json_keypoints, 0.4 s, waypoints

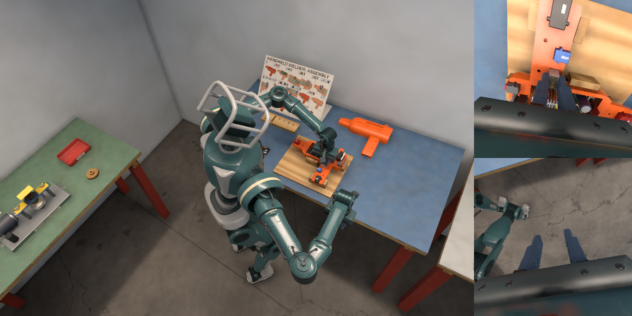R 302 -389 157, 0 0 -100, 52 -85 0, 38. L 460 -63 86, 0 0 -100, -52 85 0, 15. Base. Camera -186 -832 1471, 16 58 -80, 90 -41 -12
{"right": {"points": [302.1, -389.8, 277.3, 286.7, -364.8, 157.4, 317.0, -414.1, 157.2]}, "left": {"points": [459.4, -63.2, 205.9, 450.6, -48.2, 85.9, 468.9, -77.9, 85.9]}, "base": [0.0, 0.0, 0.000]}

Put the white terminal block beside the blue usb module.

{"left": {"points": [459.2, -63.1, 194.8, 454.4, -54.4, 74.8, 464.9, -71.5, 74.8]}, "base": [-0.1, -0.1, 0.000]}
